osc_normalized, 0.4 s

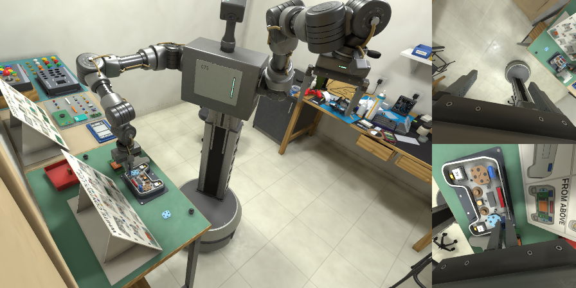R 499 -228 81, 0 0 -100, 89 -45 0, 8. L 481 412 617, 0 0 -100, 0 -100 0, 110. Camera 1126 328 914, -74 -21 -63, -37 92 12

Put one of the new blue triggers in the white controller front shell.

[0.003, -0.003, -0.103, 0.000, 0.000, 0.000, 0.87, 0.000, 0.000, 0.000, 0.000, 0.000, 0.000, -1.00]
